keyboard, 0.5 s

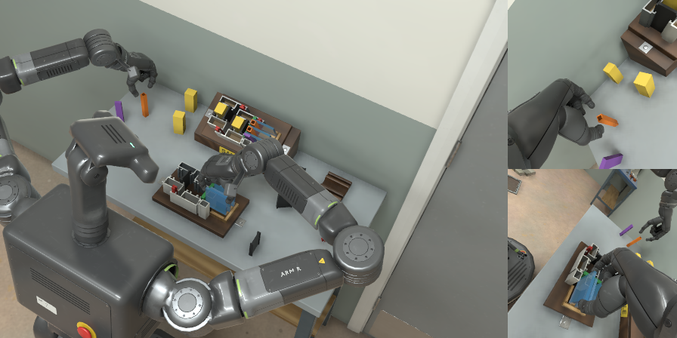R -14 1169 857, -1 100 -1, -86 0 51, 36, tips 15 11 124, 14 81 125, 6 45 63, -10 43 56, -22 42 51. L -232 1169 1209, 0 100 0, -69 0 -73, 21, tips 15 -22 124, 15 -72 125, 7 -43 74, -10 -40 66, -22 -40 59. Base. Camera 1277, 5 78 62, 100 -7 0

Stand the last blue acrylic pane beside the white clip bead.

R> f19 x15
